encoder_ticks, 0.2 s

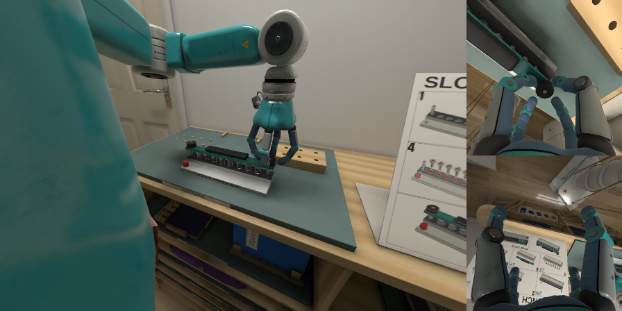R joints 127 61 -104 112 -54 76 155, 383 -167 317, 0 0 -100, 0 100 0, 126, tips 0 -73 123, 72 0 123, 0 72 123, -72 0 123. L joints 50 65 -52 123 -103 93 92, 375 281 96, 1 1 -100, 89 46 1, 36, tips 0 25 123, 25 0 123, 0 -25 123, -25 0 123. Torso joints 484. Base. Head 55 28. Camera 129 75 266, 51 72 -47, 82 -57 0
3498,2736,865,3320,1434,2911,3812,126,0,-73,123,72,0,123,0,72,123,-72,0,123,2611,2790,1461,3447,875,3103,3090,36,0,25,123,25,0,123,0,-25,123,-25,0,123,484,0,0,2048,2674,2366

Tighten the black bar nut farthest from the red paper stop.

3498,2736,865,3320,1434,2911,3812,126,0,-73,123,72,0,123,0,72,123,-72,0,123,2595,2776,1486,3442,870,3126,3402,36,0,25,123,24,0,123,0,-24,123,-24,0,123,484,0,0,2048,2672,2366
